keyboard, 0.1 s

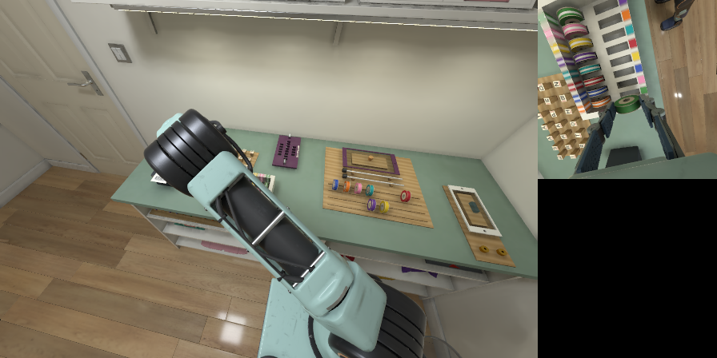R -235 646 489, 2 99 10, -19 10 -98, 52. Base. Camera 1564, 0 78 63, 100 0 0

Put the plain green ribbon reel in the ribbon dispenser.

> f9 x9
